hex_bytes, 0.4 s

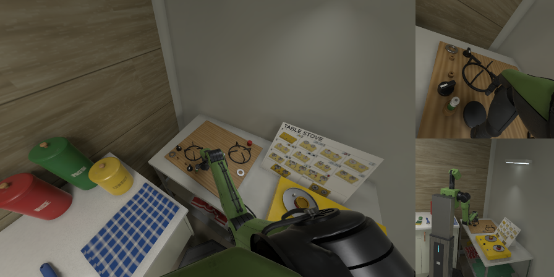R -19 705 443, 0 100 1, -34 -1 94, 48, tips 15 4 124, 15 90 126, 6 44 74, -10 40 66. Base. Head -18 48. Camera 1614, 0 74 67, 100 0 0

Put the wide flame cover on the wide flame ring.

7FE7F7956800800800800800800800800800800800800800800800800800800800800800
